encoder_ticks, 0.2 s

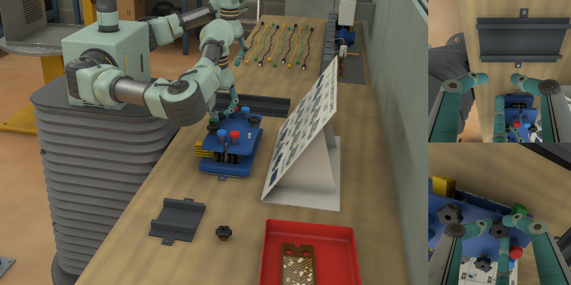R joints 93 29 -69 120 -128 134 142, 398 -98 102, 3 4 -100, 15 99 4, 27, tips 0 -21 145, 20 2 144, -14 18 145. L joints 107 39 -72 120 -114 136 67, 369 164 175, 0 -1 -100, 86 51 0, 43, tips 0 29 147, 26 -15 146, -25 -15 146. Torso joints 247. Base. Camera 687 -1395 692, -20 87 -46, 97 23 1
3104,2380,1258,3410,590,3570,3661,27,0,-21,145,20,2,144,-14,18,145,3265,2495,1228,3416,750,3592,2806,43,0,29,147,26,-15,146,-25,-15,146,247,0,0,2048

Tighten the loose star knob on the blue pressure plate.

3096,2374,1271,3409,570,3592,3759,12,0,10,126,-20,-6,117,15,-18,114,3265,2495,1227,3416,750,3591,2806,44,0,30,147,26,-15,146,-26,-15,146,247,0,0,2048
